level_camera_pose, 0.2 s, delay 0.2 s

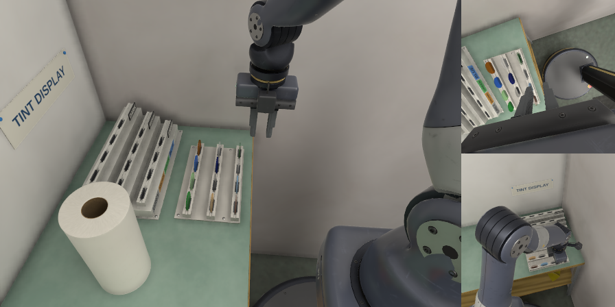R 76 416 486, 0 100 -1, 100 0 -7, 22. Base. Camera 563, 2 71 71, 100 -3 0
R519604371500600499600500493022 B500500500

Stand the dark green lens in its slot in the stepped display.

R518605372500600499600500493022
